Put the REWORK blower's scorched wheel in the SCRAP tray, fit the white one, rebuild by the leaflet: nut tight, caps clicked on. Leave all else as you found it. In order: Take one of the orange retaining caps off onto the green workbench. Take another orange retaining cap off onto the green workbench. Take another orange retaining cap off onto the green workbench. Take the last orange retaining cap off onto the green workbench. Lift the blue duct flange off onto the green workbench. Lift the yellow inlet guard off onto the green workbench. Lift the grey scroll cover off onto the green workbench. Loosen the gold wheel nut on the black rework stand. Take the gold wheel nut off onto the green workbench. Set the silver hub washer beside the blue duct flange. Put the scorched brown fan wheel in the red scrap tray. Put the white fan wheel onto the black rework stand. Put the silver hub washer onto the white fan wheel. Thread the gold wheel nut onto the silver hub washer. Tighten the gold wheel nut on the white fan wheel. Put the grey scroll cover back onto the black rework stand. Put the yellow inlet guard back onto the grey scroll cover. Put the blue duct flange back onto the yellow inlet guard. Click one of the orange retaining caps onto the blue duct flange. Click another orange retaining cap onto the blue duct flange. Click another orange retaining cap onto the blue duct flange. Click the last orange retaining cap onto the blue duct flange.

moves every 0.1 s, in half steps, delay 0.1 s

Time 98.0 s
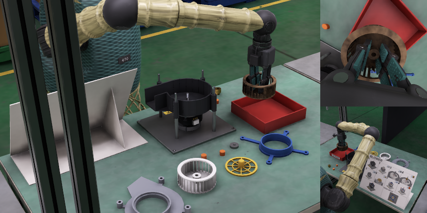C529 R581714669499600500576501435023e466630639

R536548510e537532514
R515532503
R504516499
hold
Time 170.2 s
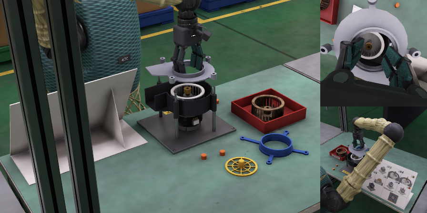C529 R516683649500600499420499440061e401596637

R500528510502480500500e508516486
R501512504502488502500e502512489
hold
R500500500500500500500
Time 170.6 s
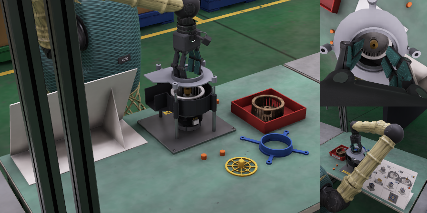C529 R516690653500600500429500429061e403599635

hold
hold
R500506500
R500516500
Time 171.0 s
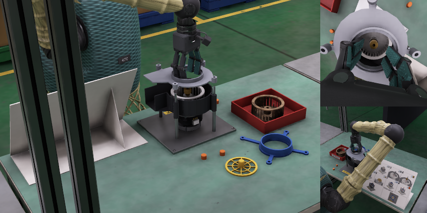C529 R516690653500600500429500430061e402599635

R500518500
R500516500
R500514500
R500512500
